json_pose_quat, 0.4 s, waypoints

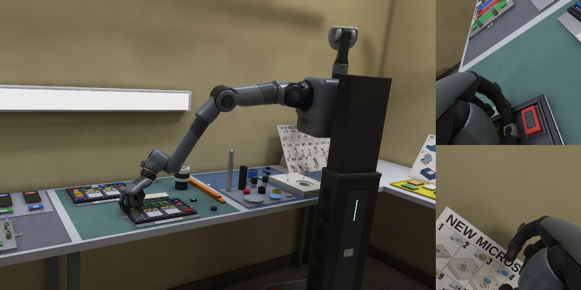R 588 -208 324, -1 0 -100, 98 22 -1, 16, tips 17 24 108, 26 69 109, 6 44 75, -13 40 67. L 89 851 14, 0 0 -100, 45 -89 0, 6, tips 17 -29 107, 25 -59 109, 6 -45 63, -14 -42 56. Base. Camera -1288 1035 588, 91 -35 -21, -34 -94 8
{"right": {"position": [0.588, -0.208, 0.324], "rotation": [0.003, -0.625, -0.780, 0.002], "gripper": 0.016, "thumb": [0.017, 0.024, 0.108], "index": [0.026, 0.069, 0.109], "middle": [0.006, 0.044, 0.075], "ring": [-0.013, 0.040, 0.067]}, "left": {"position": [0.089, 0.851, 0.014], "rotation": [0.001, 0.973, 0.232, -0.002], "gripper": 0.006, "thumb": [0.017, -0.029, 0.107], "index": [0.025, -0.059, 0.109], "middle": [0.006, -0.045, 0.063], "ring": [-0.014, -0.042, 0.056]}, "base": [0.000, 0.000, 0.000]}

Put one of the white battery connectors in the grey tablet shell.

{"right": {"position": [0.588, -0.209, 0.324]}, "left": {"position": [0.090, 0.849, 0.023], "rotation": [0.001, 0.974, 0.226, -0.002], "gripper": 0.008, "index": [0.025, -0.063, 0.109], "middle": [0.006, -0.043, 0.072], "ring": [-0.013, -0.041, 0.063]}}
